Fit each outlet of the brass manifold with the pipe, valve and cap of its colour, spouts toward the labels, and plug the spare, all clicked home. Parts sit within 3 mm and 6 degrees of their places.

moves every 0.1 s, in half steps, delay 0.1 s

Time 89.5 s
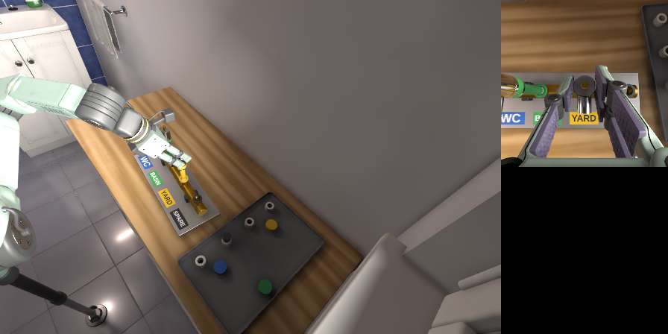C549 R464629366544584532559500419026e355602376

hold
hold
R500496500498500499522
hold
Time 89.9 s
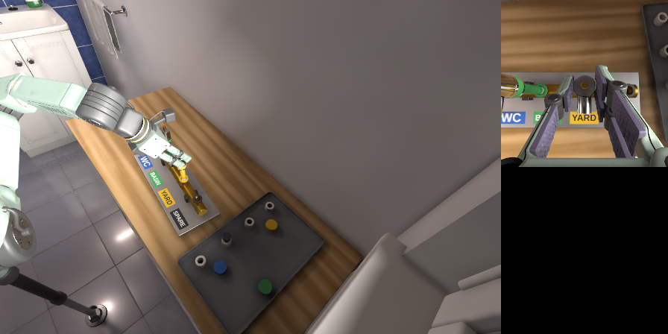C549 R464629366543585531559500419026e355601376

R498498499500500500500
R500502500
hold
hold
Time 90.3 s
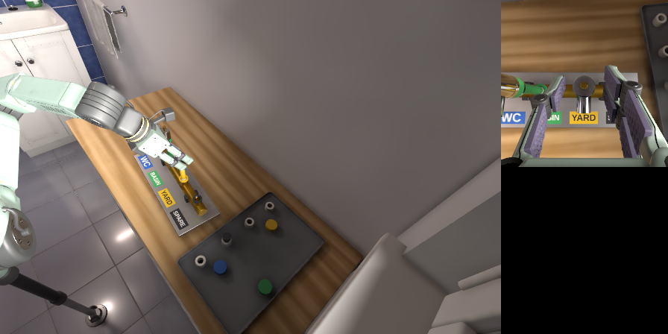C549 R464629366543585531559500419048e355601376

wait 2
R482488487500500500508
R465476471
R462472452500502500500
R475474434499506502500
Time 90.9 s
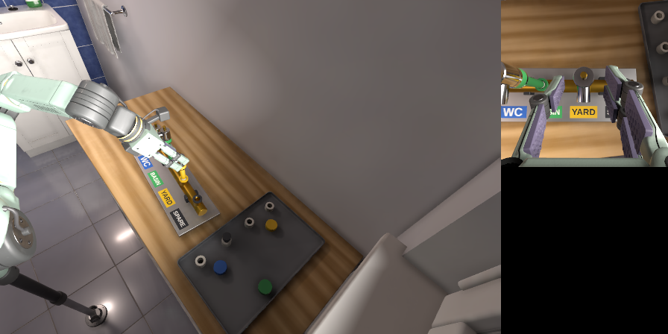C549 R460626363543585531559500419053e353600375

R512486423499510502500
R548502417499512502500e576456518
R564516416498514504500e599456521
R566526417496516503500
